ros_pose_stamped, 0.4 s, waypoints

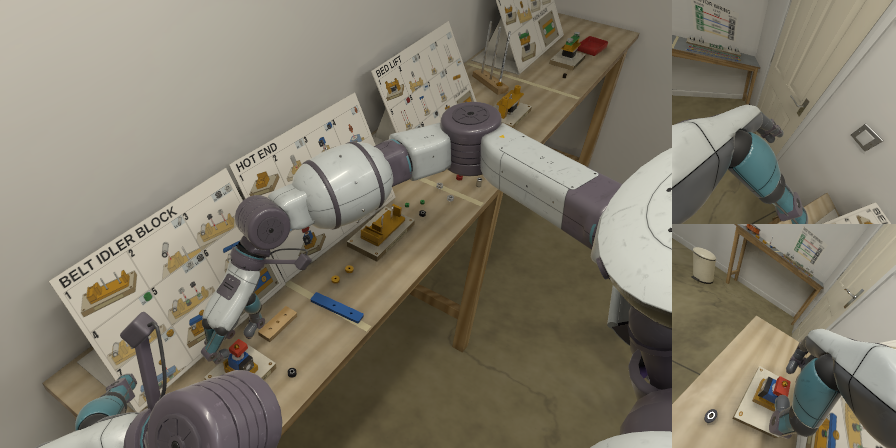R 760 -37 88, 0 0 -100, 27 96 0, 25, tips 24 26 133, 25 90 135, 9 54 93. L 698 343 424, 66 -44 -61, -42 -89 19, 119, tips 21 14 152, 30 -130 154, 6 -130 154. Base. Camera 294 543 1017, 31 -69 -65, -91 -41 0
right_pose: {position: {x: 0.7599, y: -0.0373, z: 0.0878}, orientation: {x: -0.134, y: -0.991, z: -0.002, w: 0.002}}
right_gripper: {position: 0.0253}
right_thumb: {thumb_x: 0.0241, thumb_y: 0.0263, thumb_z: 0.1333}
right_index: {index_x: 0.0248, index_y: 0.0898, index_z: 0.1348}
right_middle: {middle_x: 0.0088, middle_y: 0.0542, middle_z: 0.0927}
left_pose: {position: {x: 0.6977, y: 0.3432, z: 0.4243}, orientation: {x: 0.885, y: -0.154, z: 0.402, w: 0.178}}
left_gripper: {position: 0.1190}
left_thumb: {thumb_x: 0.0214, thumb_y: 0.0135, thumb_z: 0.1519}
left_index: {index_x: 0.0299, index_y: -0.1296, index_z: 0.1536}
left_middle: {middle_x: 0.0058, middle_y: -0.1301, middle_z: 0.1545}
base: {forward: 0.0000, left: 0.0000, turn_left: 0.000}

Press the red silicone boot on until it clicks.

right_pose: {position: {x: 0.7129, y: -0.0267, z: 0.1436}, orientation: {x: -0.133, y: -0.987, z: 0.012, w: -0.089}}
right_gripper: {position: 0.0257}
right_thumb: {thumb_x: 0.0242, thumb_y: 0.0258, thumb_z: 0.1333}
right_index: {index_x: 0.0243, index_y: 0.0901, index_z: 0.1347}
right_middle: {middle_x: 0.0088, middle_y: 0.0542, middle_z: 0.0928}
left_pose: {position: {x: 0.6974, y: 0.3432, z: 0.4244}, orientation: {x: 0.885, y: -0.154, z: 0.402, w: 0.178}}
base: {forward: 0.0000, left: -0.0001, turn_left: 0.000}
